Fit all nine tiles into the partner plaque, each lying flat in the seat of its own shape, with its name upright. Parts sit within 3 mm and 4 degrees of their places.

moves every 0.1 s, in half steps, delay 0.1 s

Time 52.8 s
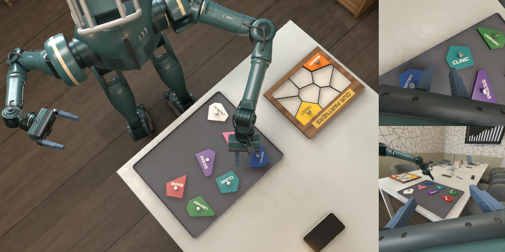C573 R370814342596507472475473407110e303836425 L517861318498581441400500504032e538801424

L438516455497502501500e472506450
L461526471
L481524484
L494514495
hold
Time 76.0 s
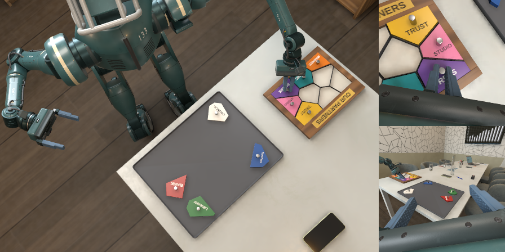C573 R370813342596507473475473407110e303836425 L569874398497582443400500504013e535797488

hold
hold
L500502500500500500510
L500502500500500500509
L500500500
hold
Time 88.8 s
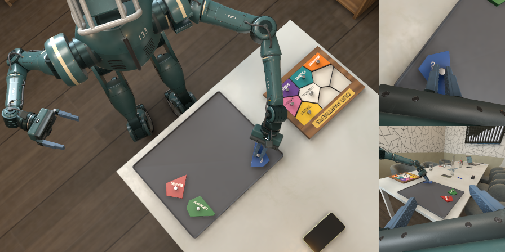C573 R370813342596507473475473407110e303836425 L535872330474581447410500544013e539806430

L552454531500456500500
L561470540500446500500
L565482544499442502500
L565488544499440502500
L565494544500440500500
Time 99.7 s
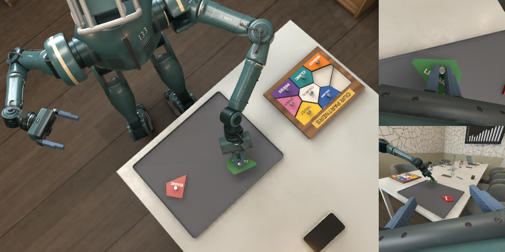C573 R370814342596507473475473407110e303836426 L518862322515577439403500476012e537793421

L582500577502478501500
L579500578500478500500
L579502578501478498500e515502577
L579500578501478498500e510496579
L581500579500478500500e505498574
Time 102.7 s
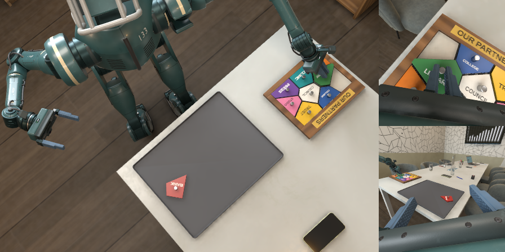C573 R370813342596507473475473407110e303836425 L608872413556578472455500411012e537797484

L500508500
hold
L500502500
hold
hold
L500500500500500500510
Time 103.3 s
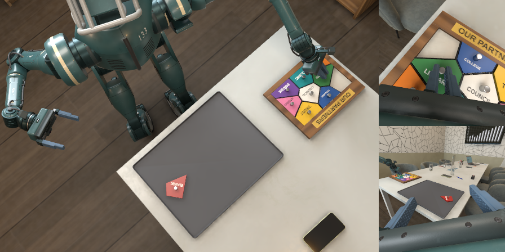C573 R370813342596507473475473407110e303836425 L608874413556578472455500411012e537798483

hold
hold
hold
L500496500500500500509
L500482500
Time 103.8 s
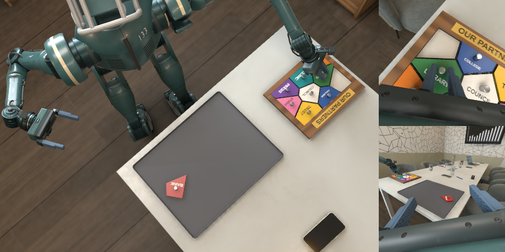C573 R370813342596507473475473407110e303836425 L608874413556578472455500411027e537798483

L496464498
L479452485500502500500
L460450469500504500500
L438462451500508500500
L421480440500510500500
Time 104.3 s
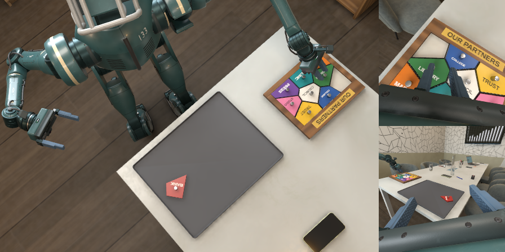C573 R370813342596507473475473407110e303836425 L602863408556578470453500412031e536797486

L413492434500510500500
L412500435501510503500
L412502435501510503500
L410500434500510500500
L410500434500512500500
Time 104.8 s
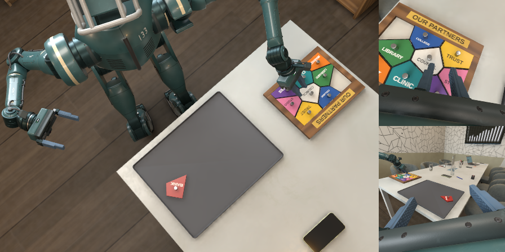C573 R370813342596507473475473407110e303836425 L578861390552578465444500417031e538797482

L412500435500512500500e517498448
L412500435499510502500e516496441
L409500436499510502500e514500433
L410502439502510501500e512500428
L409500436500512500500e508498421
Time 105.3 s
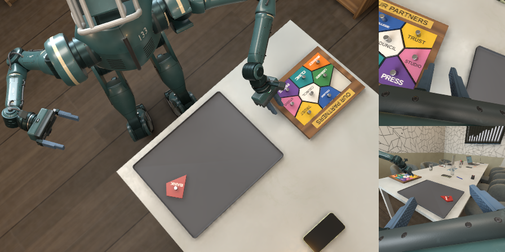C573 R370814342596507473475473407110e303836426 L553861373548578460436500423031e542797467

L409500436500512500500
L410500439500510500500
L408500438501510503500
L408500438501510503500
L408500438500512500500e480502407
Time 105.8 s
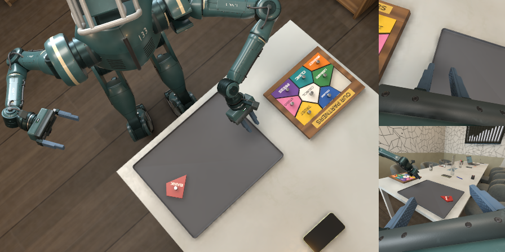C573 R370813342596507473475473407110e303836425 L528861355543579456429500430031e543798443

L409500441500512500500e473502408
L409498441500510500500e465506409
L409500441500510500500e458506410
L407500440500512500500e454502414
L406500442500512500500
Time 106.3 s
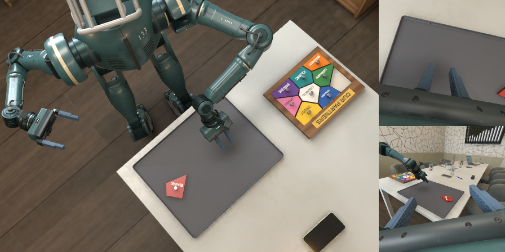C573 R370814342596507473475473407110e303836425 L503862338539579453422500437031e535799418

L404500441499510502500
L406500442499510502500
L408500442500512500500e437504435
L407500444500512500500e432504439
L405498443500510500500e426506443
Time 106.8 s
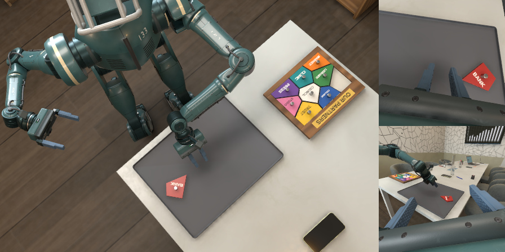C573 R370814342596507472475473407110e303836426 L478862322533579449416500446031e519801397

L407500444500510500500e421506447
L412502447499510502500e424504455
L424506455499510502500e432508466
L445514468
L465522480500504500500
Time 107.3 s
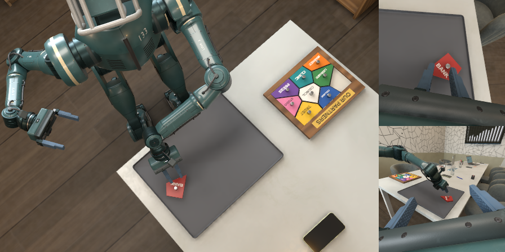C573 R370813342596507473475473407110e303836425 L454862307528580447412500453031e498803383

L485518490
hold
hold
hold
hold
hold
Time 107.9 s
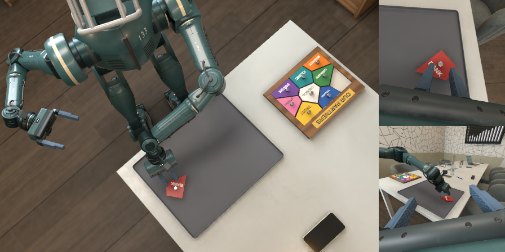C573 R370813342596507473475473407110e303836425 L451865306528580446411500454031e493805381

L509514487
L518528473
L514540476
L507544486500502500491
L502536496
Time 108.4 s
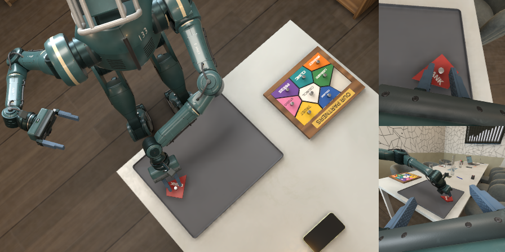C573 R370813342596507473475473407110e303836425 L454872301528580447411500454031e492808381

L501524498
L500512500
hold
hold
L500498500498500499485
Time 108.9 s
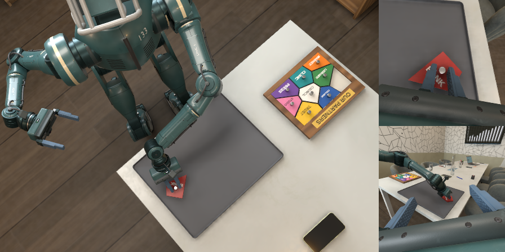C573 R370813342596507473475473407110e303836425 L454877301527580446411500455022e491812381

hold
hold
hold
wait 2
L502482501
L505460503500498500500
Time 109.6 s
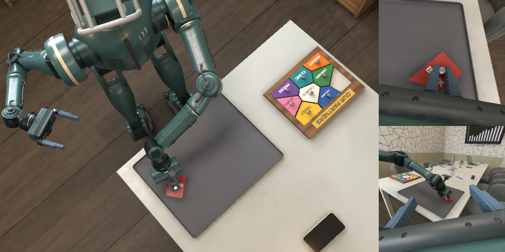C573 R370814342596507473475473407110e303836425 L454876301527580446411500455012e491812381

L519446512500496500500
L539444524502494501500
L568454539502490501500
L587468550500486500500
L596484558500486500500
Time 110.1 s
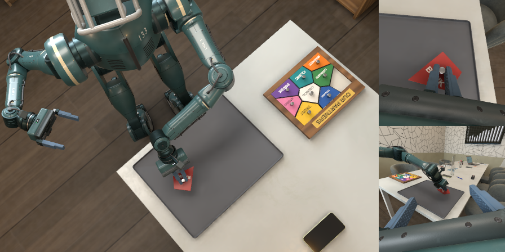C573 R370814342596507473475473407110e303836425 L466863308530580448414500449012e501804384

L596494558500486500500e579484553
L597500560500484500500e572486557
L597500560503484499500e568490561
L598500558503484499500e563494565
L600502559500484500500e559496570
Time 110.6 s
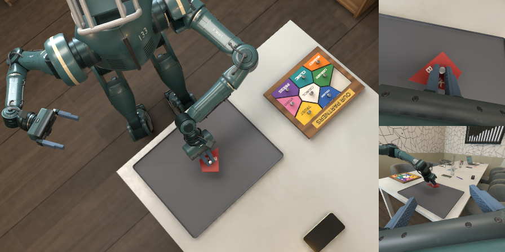C573 R370813342596507473475473407110e303836425 L492861324537580453421500438012e522801400

L597502560500484500500e556494575
L597500560500486500500e549492576
L598500558500486500500e544490578
L596500558500486500500
L597500560503484499500
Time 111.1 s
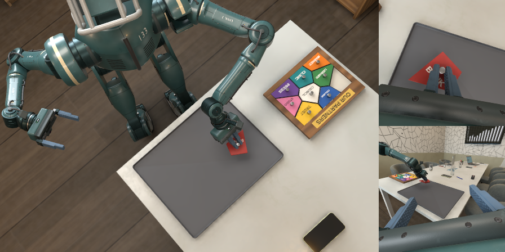C573 R370814342596507473475473407110e303836425 L519861341543580458431499428012e536799420

L596500559503484499500
L596500559500486500500
L598500558500486500500e516494580
L599500561500484500500e511490572
L596500559500484500500e506494568
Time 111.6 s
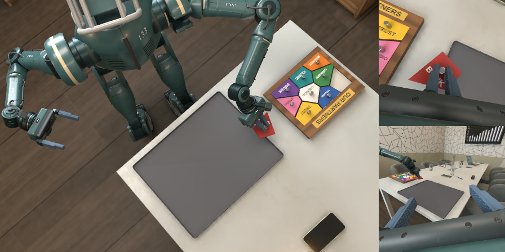C573 R370813342596507473475473407110e303836426 L545861357549580465442500419012e543798443

L596500559501486498500e503498569
L597498560501486498500e500498563
L596500559500484500500e498496557
L597500560500484500500e496496547
L596498559500486500500
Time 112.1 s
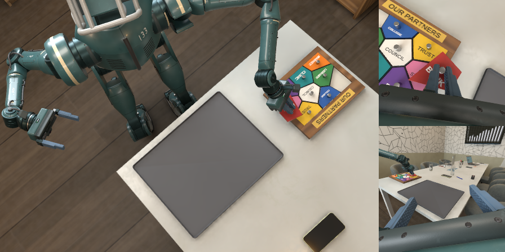C573 R370813342596507473475473407110e303836425 L572861374553580472454500411012e543797460

L596498559500486500500
L596500559501484498500
L596500559499484497500
L596500559500486500500
L596498559500486500500
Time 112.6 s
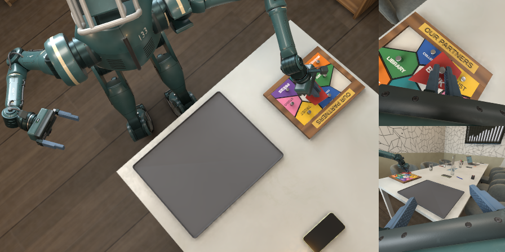C573 R370813342596507473475473407110e303836425 L598862391557580480467500406012e542797469

L596498559500486500500
L592500558501486498500
L577508548501488498500
L556518535500490500500e503502481
L530526520e505500480
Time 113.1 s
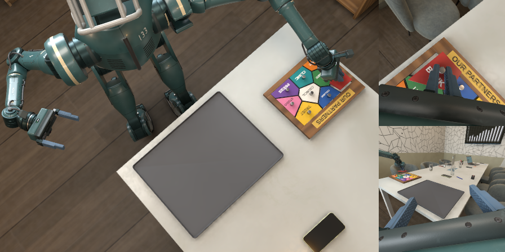C573 R370813342596507473475473407110e303836425 L621863406559580487479500402012e542798468

L511526505
L500516500
hold
hold
hold
L500516500
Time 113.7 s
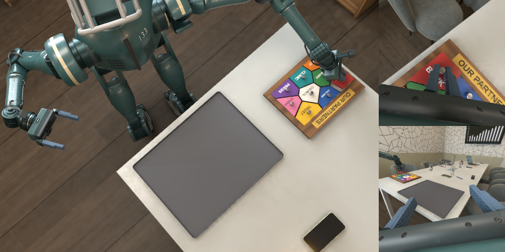C573 R370813342596507473475473407110e303836425 L624867408559580488480500402012e542798465

L500530500
L500528500
L500518500
L500512500
L500510500
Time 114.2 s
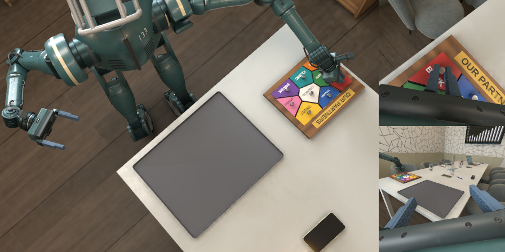C573 R370813342596507473475473407110e303836425 L624873408559580488480500402012e543800463

hold
hold
hold
L500500500500500500510
hold
